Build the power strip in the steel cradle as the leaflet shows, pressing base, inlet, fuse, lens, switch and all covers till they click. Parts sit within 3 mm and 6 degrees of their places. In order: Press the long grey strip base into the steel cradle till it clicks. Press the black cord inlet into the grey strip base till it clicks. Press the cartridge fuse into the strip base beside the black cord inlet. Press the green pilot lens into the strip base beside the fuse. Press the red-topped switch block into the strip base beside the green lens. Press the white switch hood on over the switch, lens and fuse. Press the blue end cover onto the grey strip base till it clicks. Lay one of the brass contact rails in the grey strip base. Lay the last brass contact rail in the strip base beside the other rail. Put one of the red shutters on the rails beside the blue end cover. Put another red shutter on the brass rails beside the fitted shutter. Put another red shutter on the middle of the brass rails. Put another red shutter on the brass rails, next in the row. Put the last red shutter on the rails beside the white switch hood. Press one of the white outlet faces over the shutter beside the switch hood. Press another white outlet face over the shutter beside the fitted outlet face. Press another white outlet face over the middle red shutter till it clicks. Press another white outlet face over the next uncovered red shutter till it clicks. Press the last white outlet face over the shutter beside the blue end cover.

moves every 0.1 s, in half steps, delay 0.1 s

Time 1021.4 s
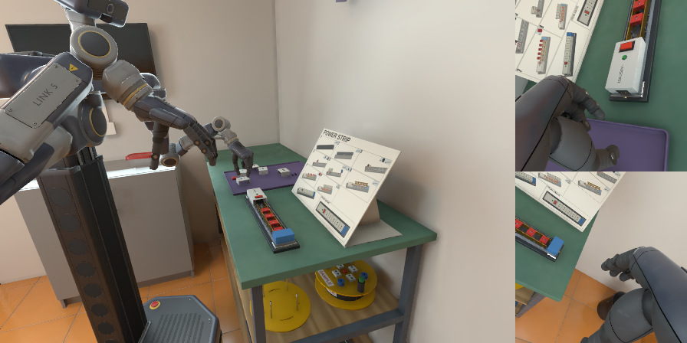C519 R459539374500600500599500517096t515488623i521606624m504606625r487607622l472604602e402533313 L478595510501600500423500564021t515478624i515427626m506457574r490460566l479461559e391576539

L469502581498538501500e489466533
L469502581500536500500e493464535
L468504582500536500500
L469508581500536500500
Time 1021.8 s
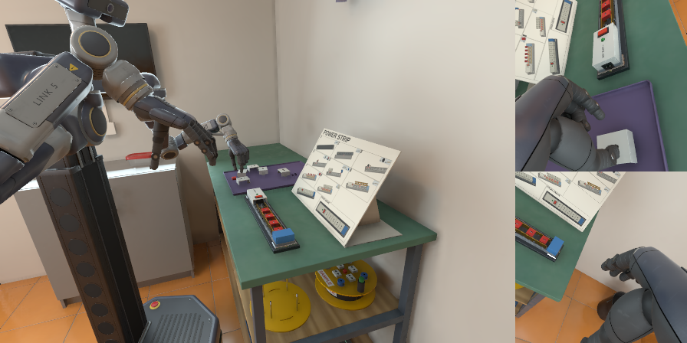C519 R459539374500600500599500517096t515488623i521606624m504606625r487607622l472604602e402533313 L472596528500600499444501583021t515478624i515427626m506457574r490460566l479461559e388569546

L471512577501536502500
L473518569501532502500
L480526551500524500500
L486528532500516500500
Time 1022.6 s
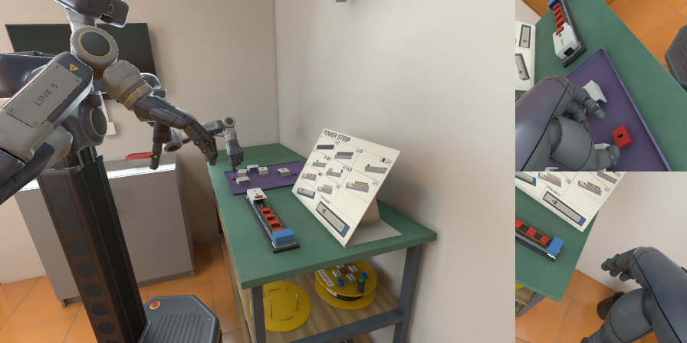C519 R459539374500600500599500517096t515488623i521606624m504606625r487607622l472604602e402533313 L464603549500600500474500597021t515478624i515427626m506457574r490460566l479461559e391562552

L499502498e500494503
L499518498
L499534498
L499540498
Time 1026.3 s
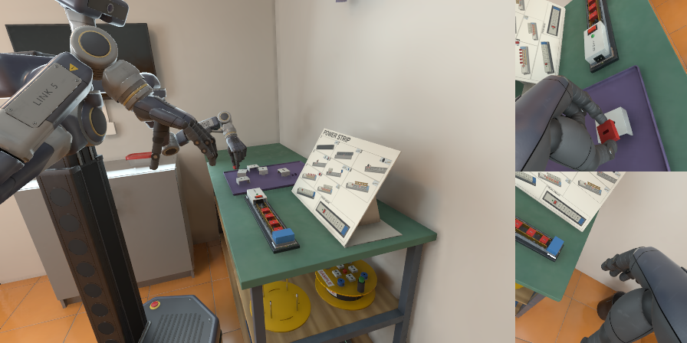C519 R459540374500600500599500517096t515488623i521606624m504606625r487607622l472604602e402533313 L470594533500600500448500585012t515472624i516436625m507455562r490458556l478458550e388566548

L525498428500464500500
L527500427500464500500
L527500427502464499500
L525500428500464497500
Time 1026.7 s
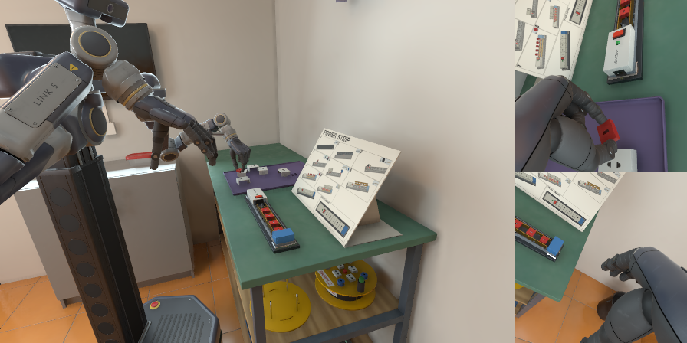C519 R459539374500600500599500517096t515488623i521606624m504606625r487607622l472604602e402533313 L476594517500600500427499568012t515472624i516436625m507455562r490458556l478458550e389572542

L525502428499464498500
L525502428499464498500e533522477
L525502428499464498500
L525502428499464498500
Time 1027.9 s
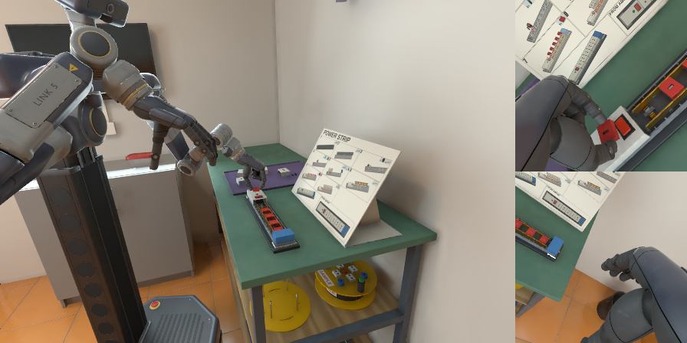C519 R459540373500600500599500517096t515488623i521606624m504606625r487607622l472604602e402533313 L494598470500600501400500493012t515472624i516436625m507455562r490458556l478458550e422583520

L515528452499476498500
L509530471500484500500
L504518488
L498506497499498498500
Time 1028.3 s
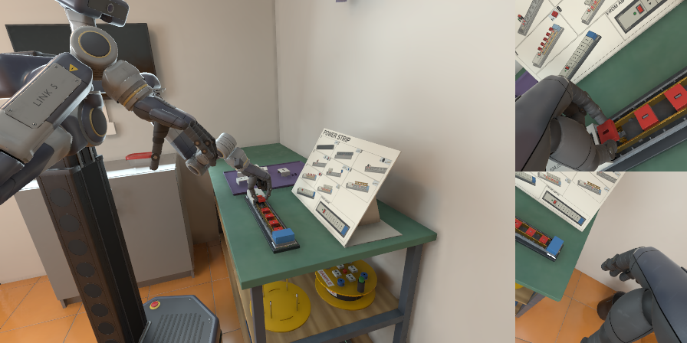C519 R460540373500600500599500517096t515488623i521606624m504606625r487607622l472604602e402533313 L498604459500600501403500474012t515472624i516436625m507455562r490458556l478458550e432582513

hold
hold
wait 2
L500500503
hold
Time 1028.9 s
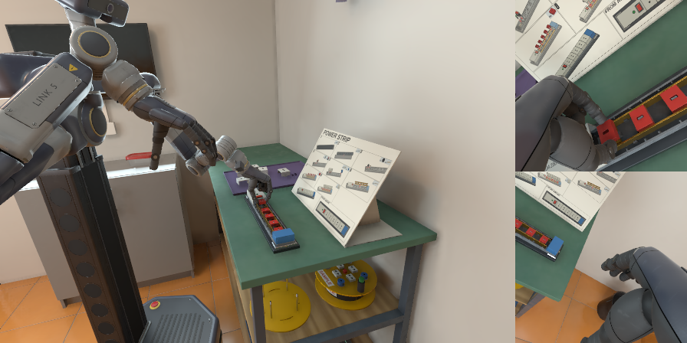C519 R459540373500600500599500517096t515488623i521606624m504606625r487607622l472604602e402533313 L498605459501600501404501473012t515472624i516436625m507455562r490458556l478458550e432582513

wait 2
L498500504
L498504504
L497506502
L498506501
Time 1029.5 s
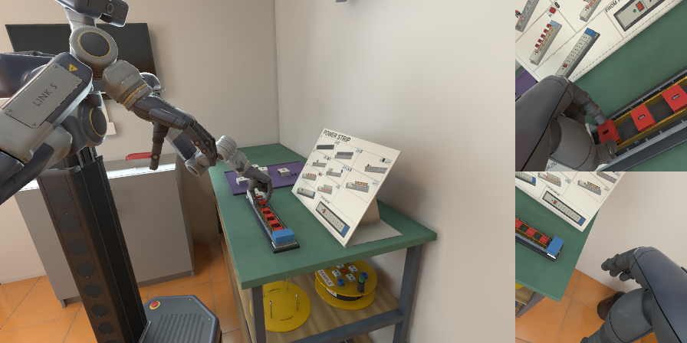C519 R459540373500600500599500517096t515488623i521606624m504606625r487607622l472604602e402533313 L498605459501600501404501473012t515472624i516436625m507455562r490458556l478458550e431582513

L498506501
L498508501
hold
hold
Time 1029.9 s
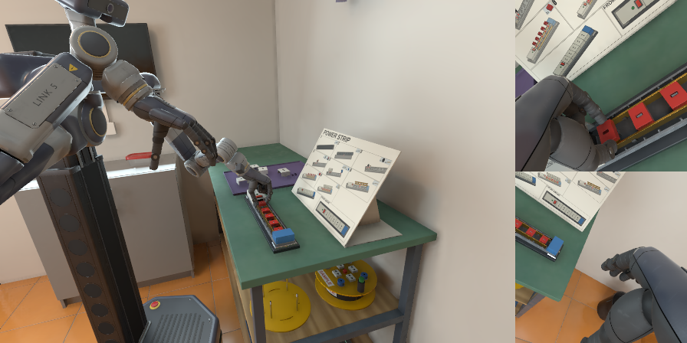C519 R459540373500600500599500517096t515488623i521606624m504606625r487607622l472604602e402533313 L498607459500600501404501473012t515472624i516436625m507455562r490458556l478458550e430583513

hold
Lt501495499i501505499
Lt500501500i500501500
Lt500502500i500499500
Lt500503500i500497500
Lt500503500i500496500
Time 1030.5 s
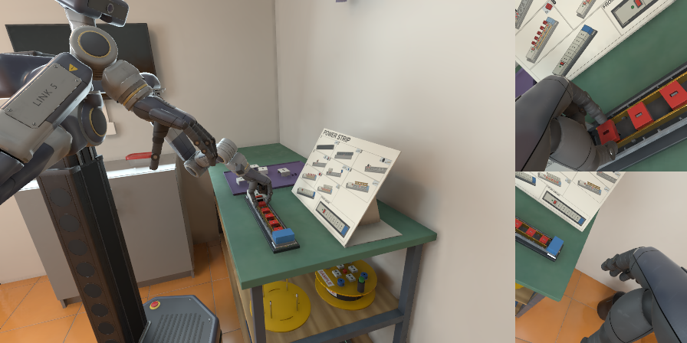C519 R459540373500600500599500517096t515488623i521606624m504606625r487607622l472604602e402533313 L498607459501600501404501473014t515474624i516435625m507455562r490458556l478458550e430583513

hold
Li500497500m500501505r500502503l500501501
Lt500501500m500501506r500502506l501502505
L496490505i499498500m500500506r500502506l500502504
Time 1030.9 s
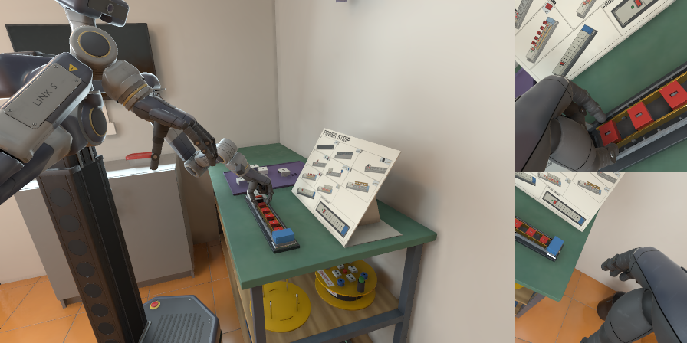C519 R459540373500600500599500517096t515488623i521606624m504606625r487607622l472604602e402533313 L498607459501600501404501473018t515476624i516431625m507455563r490458557l478458551e430583513

L493472515t500501500m500500506r500500503l501502506
L491462526m500500505r500500502
L490466534m500501504r500500502l501501504
L491478529m499500502r500500502
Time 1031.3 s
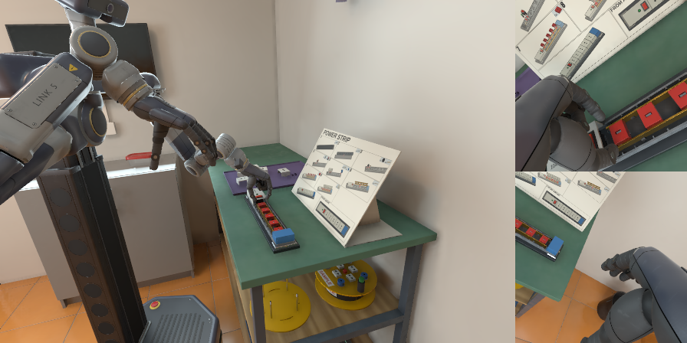C519 R459540373500600500599500517096t515488623i521606624m504606625r487607622l472604602e402533313 L497603462501600501404501473020t515477624i515429625m507456571r490460562l479461557e430583514

L493490515m499500502r500500502
Lr500500502
L498500501m500500501
hold
Lt500502501i500498501m500500501
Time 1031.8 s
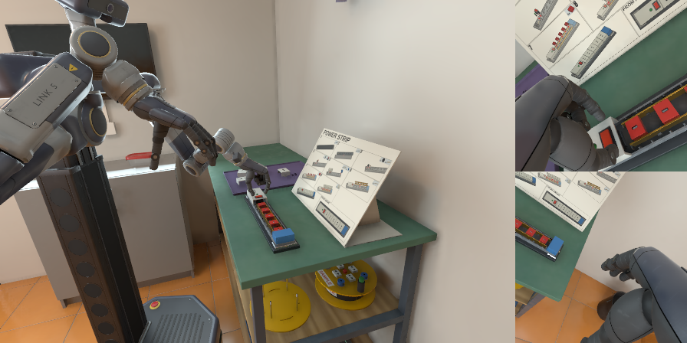C519 R459540373500600500599500517096t515488623i521606624m504606625r487607622l472604602e402533313 L496600466501600501404501473020t515477624i515428625m506456574r490460566l479461559e428583515

Lt500509502i501490502m500499510
Lt500520502i503479502m499487534
Lt500528499i506473499m498457547
Lt500526497i506478497m498443538
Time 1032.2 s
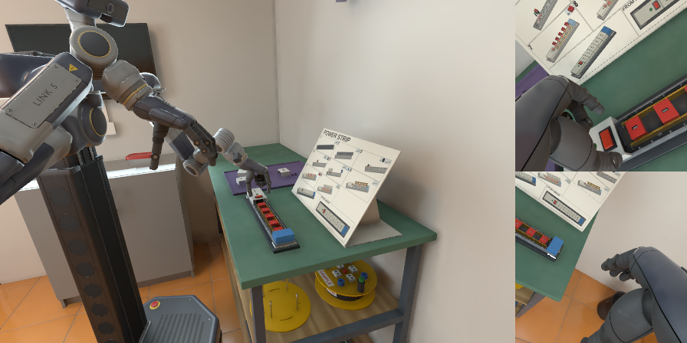C519 R459540373500600500599500517096t515488623i521606624m504606625r487607622l472604602e402533313 L496600466501600501404501473044t515491626i517412628m505452598r490460566l479461559e428583515

Li506487497m501452517
Lm502474502
hold
hold
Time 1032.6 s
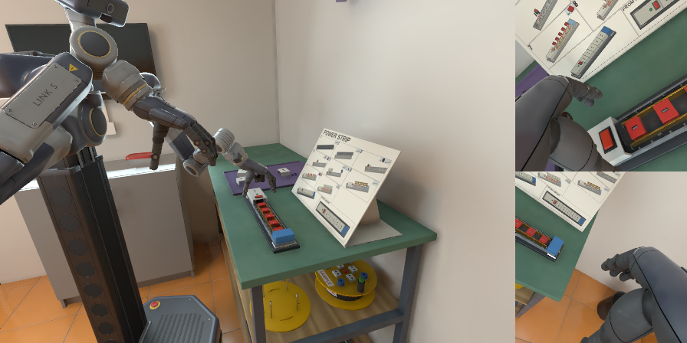C519 R459540373500600500599500517096t515488623i521606624m504606625r487607622l472604602e402533313 L496600466501600501404501473096t515512623i523395625m506396626r490460566l479461559e428583515

L490476527t500492502i500509501m500509500e496496515
L481458556500498500500t500489501i500512501m500512500e484496526
L473464583t500486501i500512500m500512500e455506530
L468480599498498501500t500489500i500509500m500511500e429514524
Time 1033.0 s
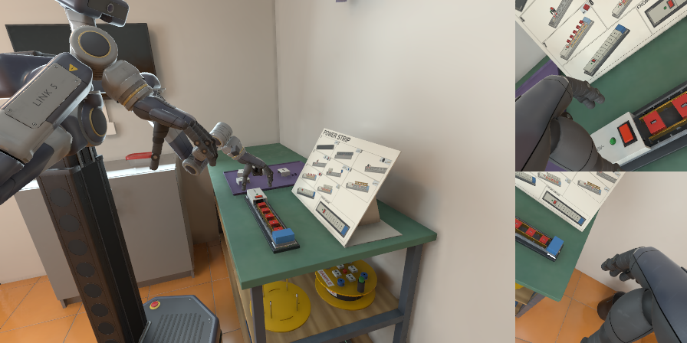C519 R460540373500600500599500517096t515488623i521606624m504606625r487607622l472604602e402533313 L494594473501600501404501472083t515503625i524406626m506404625r490460566l479461559e427582518

L465492606498496501500t500496500i500503500m500505500e414518514
L466498608t500499500i500499500m501500500e411516502
L468502606500498500500t500492500i500503500m500502500r500500499e414514493
L468506606500496500500t500497500i500502500r500500501e421512485
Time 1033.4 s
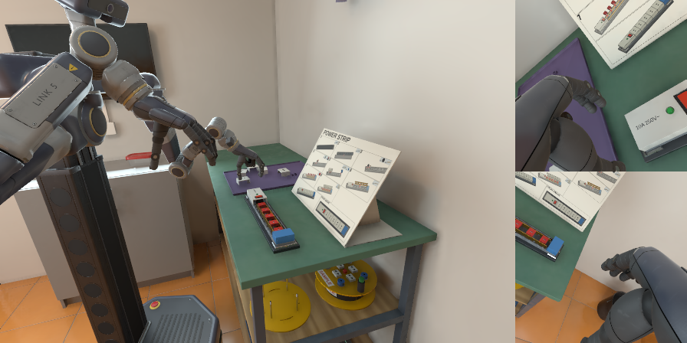C519 R459539374500600500599500517096t515488623i521606624m504606625r487607622l472604602e402533313 L486593499500600500404500470070t515495625i524410626m507410625r490460566l479461559e404587521

L466510608t500493500i500503500m500505500r500500499e429508479
L465514606501496502500t500502500m500501500r500500501e439504480
L468520596e449502480
L475526582500498500500e465506471
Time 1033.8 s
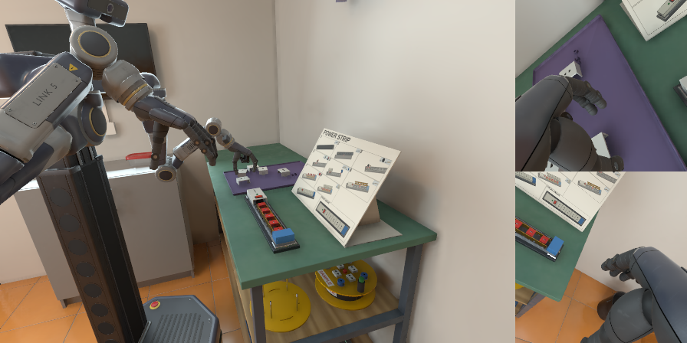C519 R459539374500600500599500517096t515488623i521606624m504606625r487607622l472604602e402533313 L480595519500600500405500468063t515492625i524413626m506414625r490460566l479461559e393588517

L483528556502498499500e502524413
L489532533e529530379
L492526513501498502500e527516410
L495512506
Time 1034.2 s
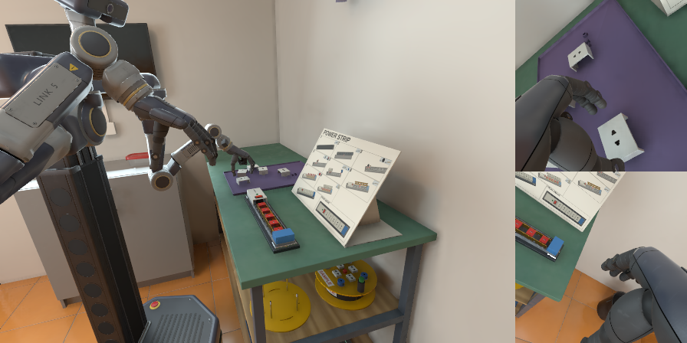C519 R460540373500600500599500517096t515488623i521606624m504606625r487607622l472604602e402533313 L477602530500600500406500467065t515493625i524413626m506413625r490460566l479461559e392592497

L497502502
hold
hold
L500510500
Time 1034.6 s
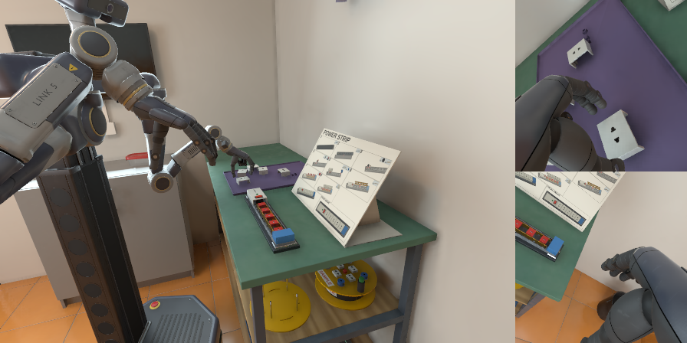C519 R459539374500600500599500517096t515488623i521606624m504606625r487607622l472604602e402533313 L477603530500600500406500467065t515493625i524413626m506413625r490460566l479461559e393593496

L499528498
L497536500
L497530500e516498447
L498518501500500500500e504498478
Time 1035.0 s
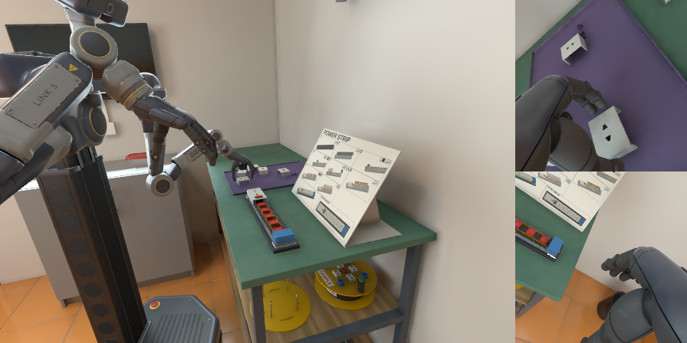C519 R460540373500600500599500517096t515488623i521606624m504606625r487607622l472604602e402533313 L477608530500600500406500467065t515494625i524413626m506413625r490460566l479461559e396593484

L498508501
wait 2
Lm500501500
Lt500496500i500504500m500505500
hold
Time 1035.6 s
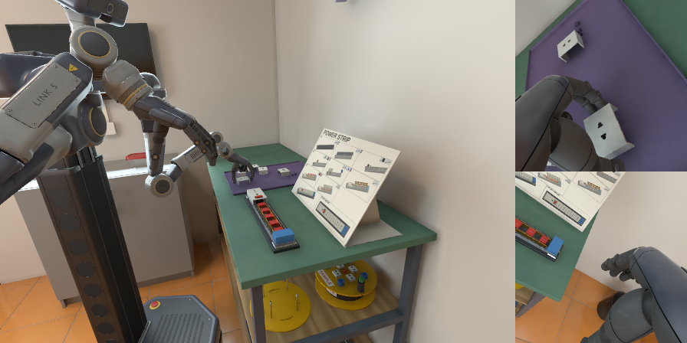C519 R459540373500600500599500517096t515488623i521606624m504606625r487607622l472604602e402533313 L477610530500600500406500467065t515493625i524413626m506413625r490460566l479461559e397592481

Li500504500m500505500
Lt500496500i500504500m500505500
Li500504500m500505500
Lt500496500i500504500m500505500
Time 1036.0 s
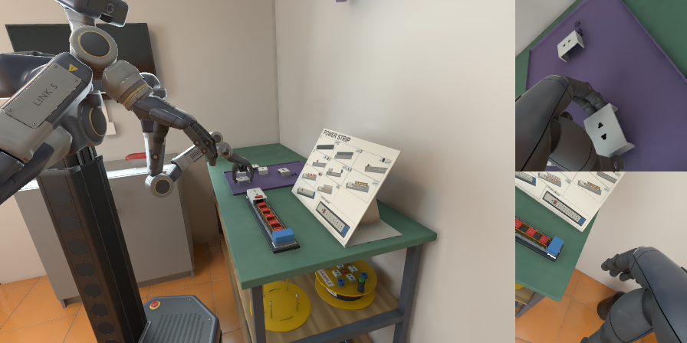C519 R459540373500600500599500517096t515488623i521606624m504606625r487607622l472604602e402533313 L477610530500600500406500467056t515489625i524418626m506419625r490460566l479461559e397592481

Lt500501500i500505500m500500499
Li500501500m500501500
Lt501483498i499507499m500508498r500500498l500499499
Lt502466493i499514497m500516496r500500497l500500498
Lt504457488i498520496m499520494l501500497
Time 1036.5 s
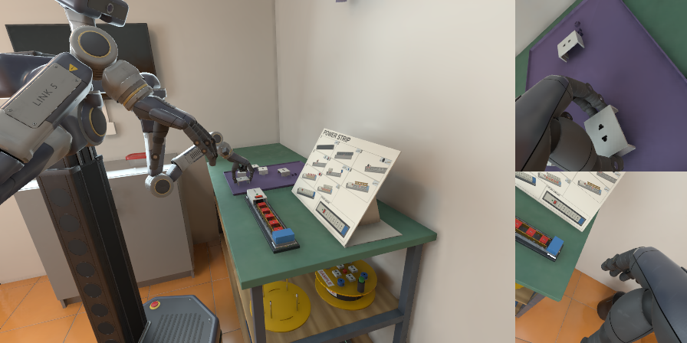C519 R459540373500600500599500517096t515488623i521606624m504606625r487607622l472604602e402533313 L477610530500600500406500467053t515489625i523422626m506422625r490460566l479461559e397592481

Lt503459488r500500497l501500497
L497486500t504458487i498522495m499523493r500500497
L499468498r500500497l500500498
L503458483r500500497l500500498
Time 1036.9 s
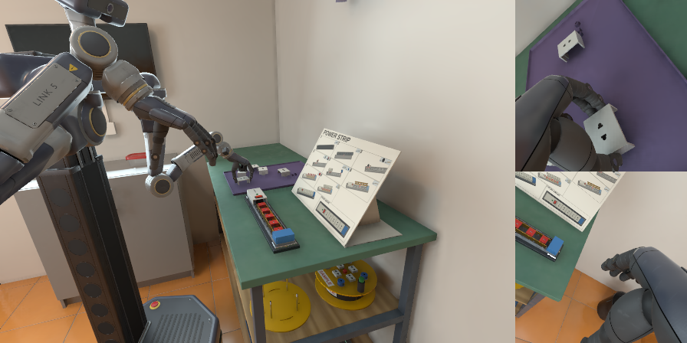C519 R459540373500600500599500517096t515488623i521606624m504606625r487607622l472604602e402533313 L477609530500600500406500467050t515486624i523422625m506422625r490460562l479461556e397592482

L509458461e491502553
L511468463500502500500t503458487r500499497l500499498e498500536
L504484482
hold
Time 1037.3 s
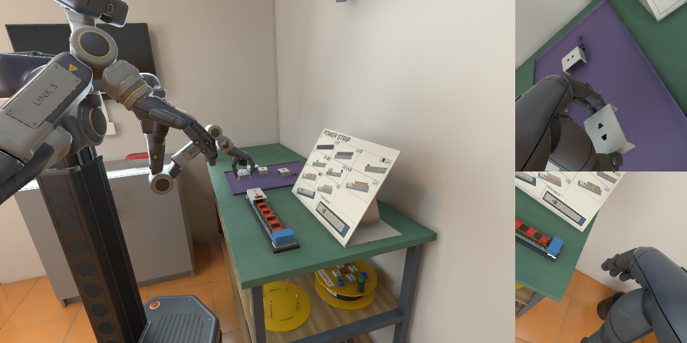C519 R459539374500600500599500517096t515488623i521606624m504606625r487607622l472604602e402533313 L479601524500600500405500468049t516487624i523422625m506422625r490460559l479461553e395593493

Lr500499498l500499499
L498500501
L504486488
L510464466500502500500t502458487r499499499l500499499
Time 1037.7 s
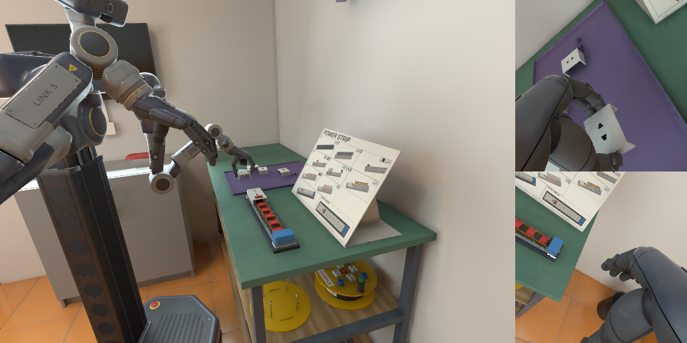C519 R459540374500600500599500517096t515488623i521606624m504606625r487607622l472604602e402533313 L479601523500600500405500468049t516487625i523422625m506422625r490459557l478459552e395593493

L518458438
L524468417498504501500
L529478406
L531486402500504500500
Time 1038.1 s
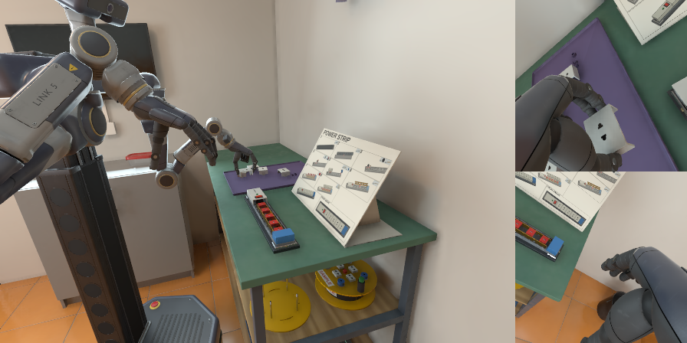C519 R459539374500600500599500517096t515488623i521606624m504606625r487607622l472604602e402533313 L483593511499600500405500469049t515487624i523422625m506422625r490458556l478458551e398591507

L530490400499504498500e566482544
L530494400499504498500
L529498403500504500500
L530500400500504500500
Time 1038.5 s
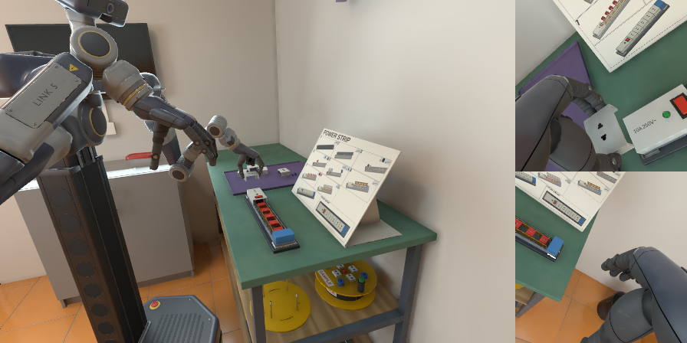C519 R459540374500600500599500517096t515488623i521606624m504606625r487607622l472604602e402533313 L490591489500600501404500472049t515487624i523422625m506422625r490458556l478458551e413587516

L530504400499504498500
L528512401497506500500e573478478
L522526418e551484478
L517542441
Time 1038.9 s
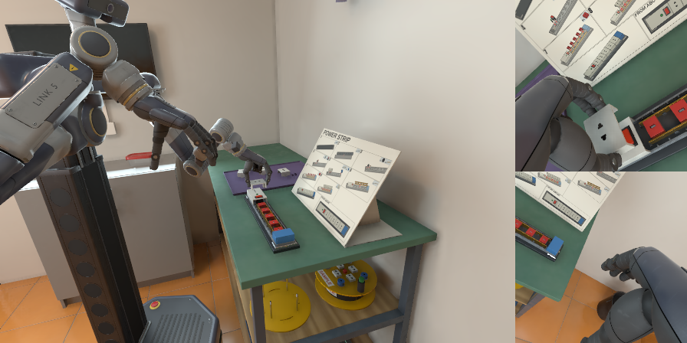C519 R459540373500600500599500517096t515488623i521606624m504606625r487607622l472604602e402533313 L497593465499600501403499475049t515487624i523422625m506422625r490458556l478458551e433582512

L508550467499502498500
L501548487
L497534500
hold
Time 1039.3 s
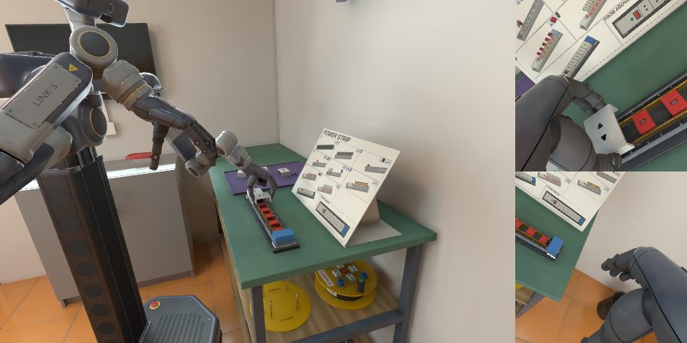C519 R459540373500600500599500517096t515488623i521606624m504606625r487607622l472604602e402533313 L499602458499600501403499476049t515487624i523422625m506422625r490458556l478458551e431583510

L498502501
hold
hold
L498500504
L497502507
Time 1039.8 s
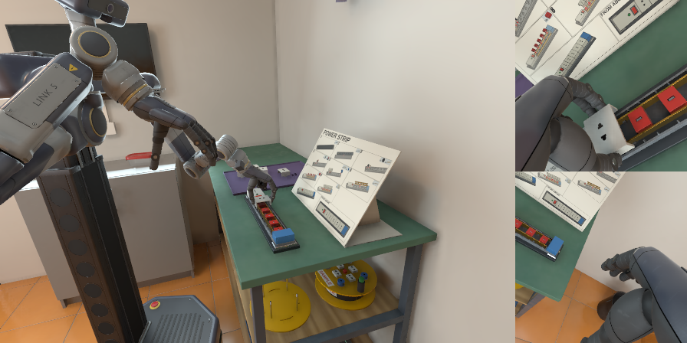C519 R459540373500600500599500517096t515488623i521606624m504606625r487607622l472604602e402533313 L499604458500600500403500476049t515487624i523422625m506422625r490458556l478458551e430584510

L497504507503498500500
L498506504
L498508501500500500500
L497508502
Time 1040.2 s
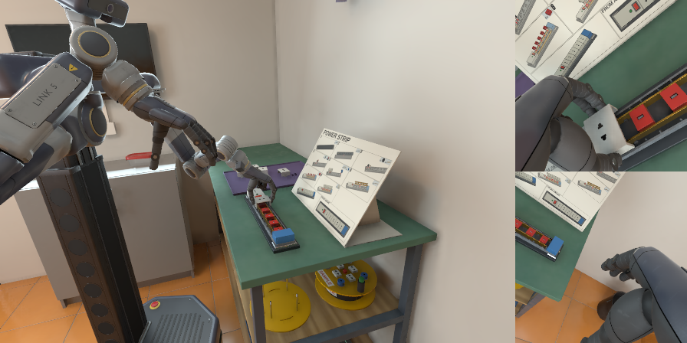C519 R459540373500600500599500517096t515488623i521606624m504606625r487607622l472604602e402533313 L499605459499600502403500475049t515487624i523422625m506422625r490458556l478458551e429584510

L497506502
hold
hold
L498500501
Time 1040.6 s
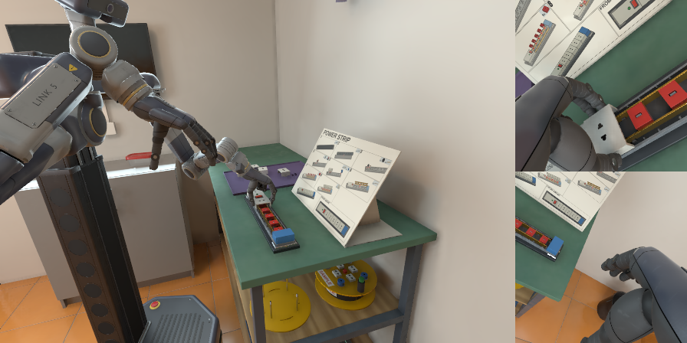C519 R459540373500600500599500517096t515488623i521606624m504606625r487607622l472604602e402533313 L499607459499600501403500476049t515487624i523422625m506422625r490458556l478458551e428585510

L498506501
L500512503
L498516504
L498522504
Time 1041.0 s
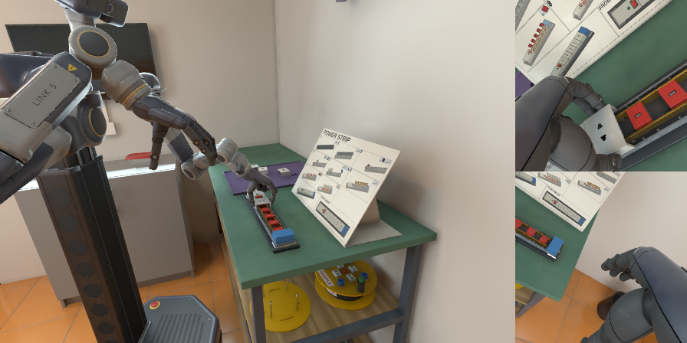C519 R459539373500600500599500517096t515488623i521606624m504606625r487607622l472604602e402533313 L499607459500600501403500476049t514487624i523423625m506423625r490458556l478458551e427585510

L498526501
L498528501
hold
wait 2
L497524502
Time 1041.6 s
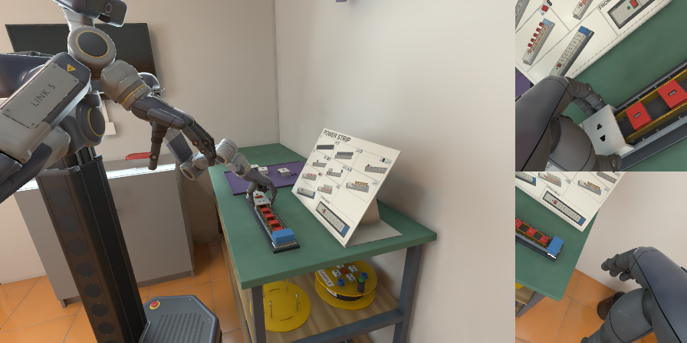C519 R459540373500600500599500517096t515488623i521606624m504606625r487607622l472604602e402533313 L499608459500600501403501476049t514488624i523423625m506423625r490458556l478458551e427585510

L497516502
L497506502
L497498502e503496505
L497494502500500500500e506494505
L497492502
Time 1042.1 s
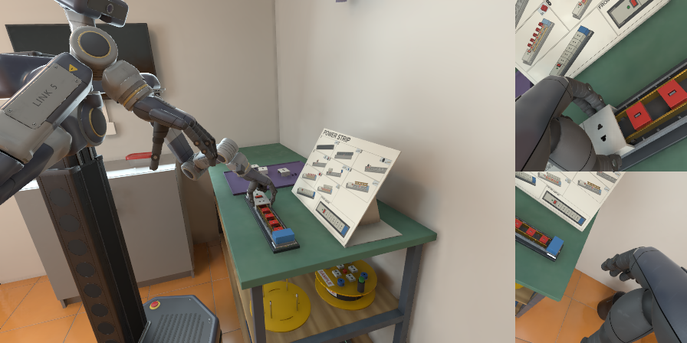C519 R460540373500600500599500517096t515488623i521606624m504606625r487607622l472604602e402533313 L499608459499600501403499476049t514488624i523423625m506423625r490458556l478458551e428585510

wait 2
Lt502477496i499511498m500511497
Lt500501500i500501500m500501500
Lt500502500i500499500m500499500
Lt500502500i500497500m500498500
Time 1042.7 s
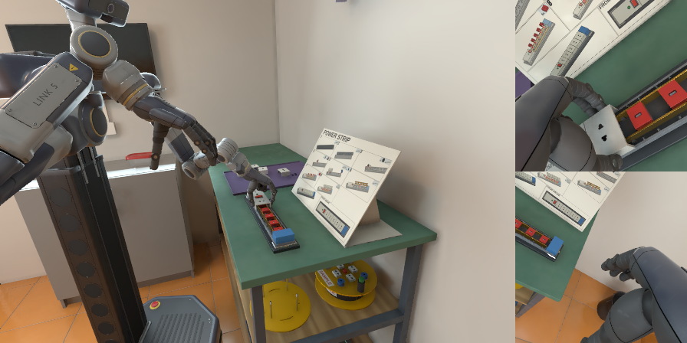C519 R460539373500600500599500517096t515488623i521606624m504606625r487607622l472604602e402533313 L499607459499600501403500476051t515488624i523422625m506422625r490458556l478458551e428585510

Lt500503500i500496500m500497500
L498500501t500507500i500492500m500492500r500501502l500501501
Lt500506500i500493500m500491500r500502506l501503503
Lt500502500i500496500m500495500r500501505l500501504
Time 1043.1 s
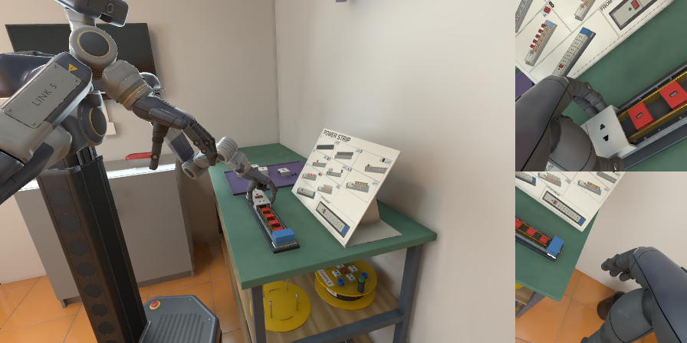C519 R459539373500600500599500517096t515488623i521606624m504606625r487607622l472604602e402533313 L499607459500600501403500476060t515493624i523417625m506418626r490458556l478458551e428584511

Ll501501503
Lt500498500r500500502l500499504
L498488501r500500502
L498466501r500500502
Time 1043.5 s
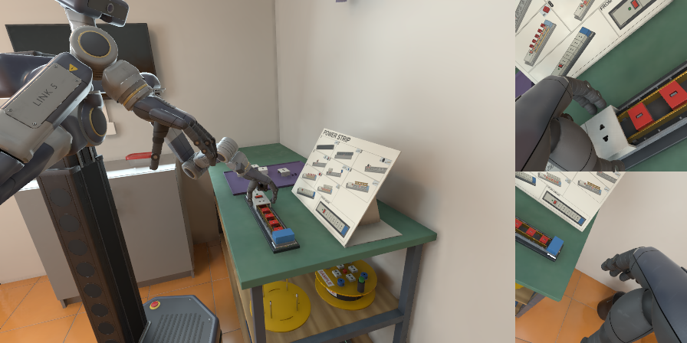C519 R459540373500600500599500517096t515488623i521606624m504606625r487607622l472604602e402533313 L499607459499600501403500476067t515495624i523413625m506413626r490460562l478460556e429584511

L497454520r500500502l500500502
L494454553503498500500r500500502
L490462583r500500502
L489474601504498502500r500500502l501501501e461504535
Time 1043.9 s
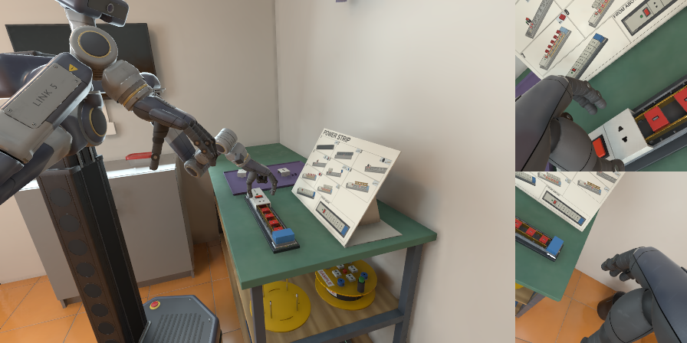C519 R460540373500600500599500517096t515488623i521606624m504606625r487607622l472604602e402533313 L498599464500600502403500475066t515494624i523413625m506413626r490460564l478460559e430583512

L488484607506498501500e453506534
L489490609506498501500e450508526
L489494609507498503500e450508519
L489496609e452504515
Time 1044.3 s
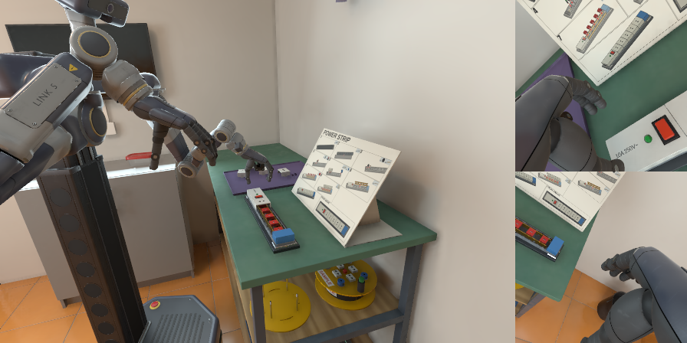C519 R459540374500600500599500517096t515488623i521606624m504606625r487607622l472604602e402533313 L496594490498600505404500474066t515494624i523413625m506413626r490460566l479461560e416585520

L489498609506498501500e456502514
L487498610506498501500
L489500609506498501500
L489500609506498501500
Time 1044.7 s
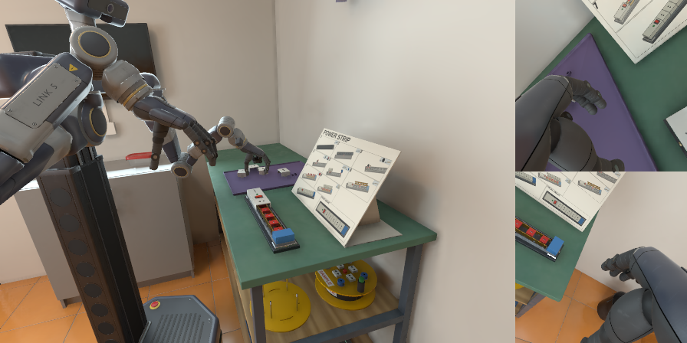C519 R459540374500600500599500517096t515488623i521606624m504606625r487607622l472604602e402533313 L494594514497600509404500473066t515494624i523413625m506413626r490460566l479461560e407586522

L489502609507498503500e476492522
L489502609507498503500e480488527
L490502610506498501500e481488526
L489504609506498501500e484486526
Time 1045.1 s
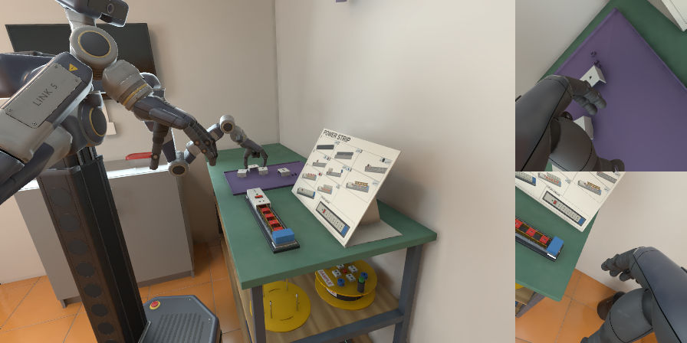C519 R459539374500600500599500517096t515488623i521606624m504606625r487607622l472604602e402533313 L492594538495599514404500471066t515494624i523413625m506413626r490460566l479461560e403584527

L489508609506498501500e485486528
L489510609506498501500e487484526
L489514601506498501500e490484524
L491518590e492486520
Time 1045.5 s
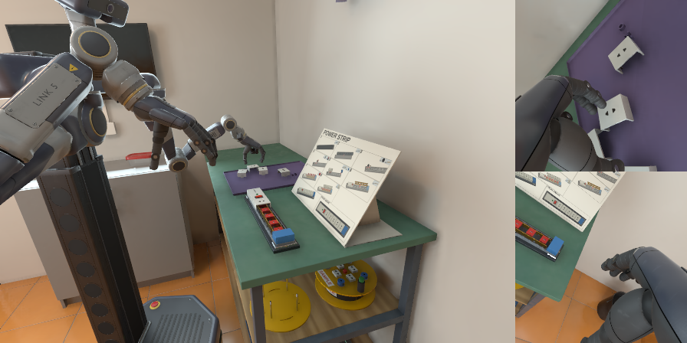C519 R459539374500600500599500517096t515488623i521606624m504606625r487607622l472604602e402533313 L490596559494598517405499470066t515494624i523413625m506413626r490460566l479461560e401581532

L492522572504498499500e495492513
L493528549
L494524526
hold
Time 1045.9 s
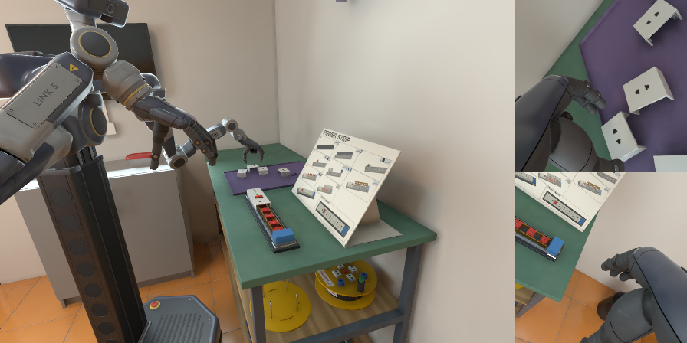C519 R459539374500600500599500517096t515488623i521606624m504606625r487607622l472604602e402533313 L489602576494598519405500469066t515494624i523413625m506413626r490460566l479461560e399579535

hold
L499498498
hold
hold
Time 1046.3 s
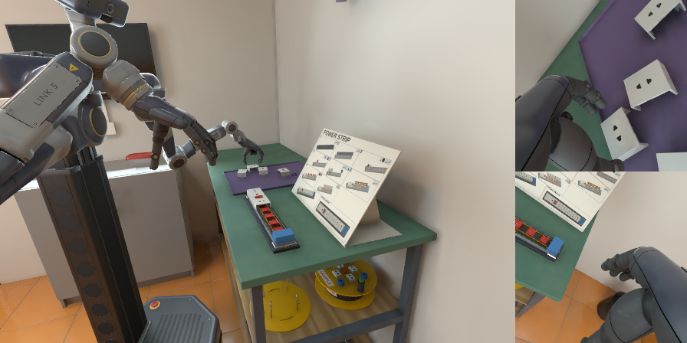C519 R459539374500600500599500517096t515488623i521606624m504606625r487607622l472604602e402533313 L489603576494598519405500469066t515494624i523413625m506413626r490460566l479461560e399579534

hold
L499498498
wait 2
L499500498
hold
L499502498
L499516498
L497534500
